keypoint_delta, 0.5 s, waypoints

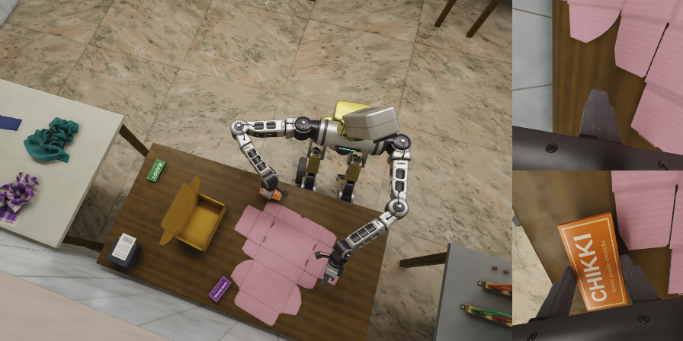R -18 1614 439, 0 100 0, -38 0 -93, 53. L 216 1576 1, -34 69 -63, 34 72 61, 0. Base. Camera 2440, -5 94 33, 100 6 0

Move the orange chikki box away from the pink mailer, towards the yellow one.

R390505545498500496502500504 L500499500 B500500500
